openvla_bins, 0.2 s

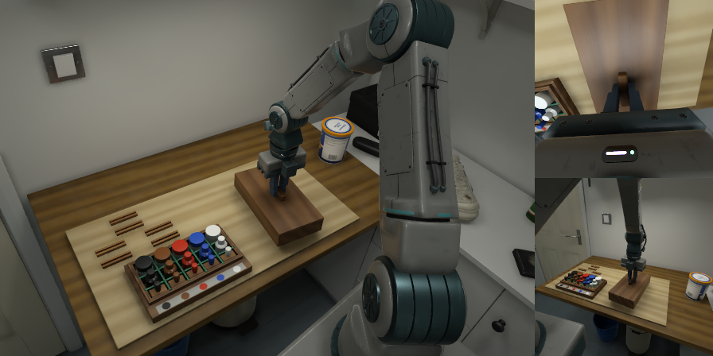R 27 30 1036, -9 76 65, 87 -26 42, 15. Base. Camera 787, 9 -75 -65

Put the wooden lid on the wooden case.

121 111 102 126 148 145 1 128 128 128
